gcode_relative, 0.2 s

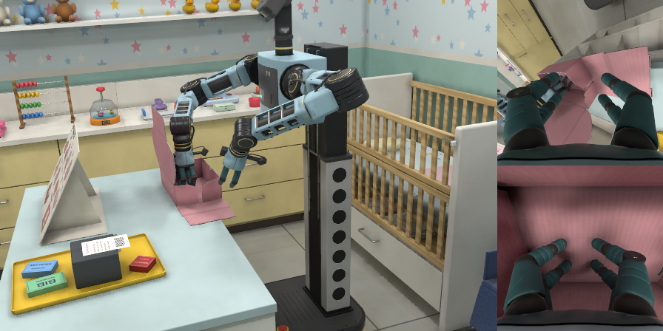R 425 -50 837, 0 0 -100, -6 100 0, 34, tips 18 -26 130, 19 24 130, -19 24 130, -19 -21 130. L 328 203 948, 9 -67 -74, 42 70 -58, 58, tips 18 37 131, 19 -37 131, -19 -37 131, -19 37 131. Base. Camera 701 1657 1481, -27 -91 -32, -95 31 -5

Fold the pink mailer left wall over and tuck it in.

T1 G91 G1 X0.3 Y-0.6 Z-0.2 A0.0 B0.0 C0.0 S11.8
T1 M100 (thumb) 0.0 1.0 -0.1
T1 M100 (index) 0.0 -1.5 -0.6
T1 M100 (middle) 0.0 -0.8 -0.6
T1 M100 (ring) 0.0 0.3 -1.3
T2 G91 G1 X-13.1 Y13.4 Z-19.5 A-9.1 B1.7 C3.8 S58.1
M100 (base) 0.1 -0.3 -0.1
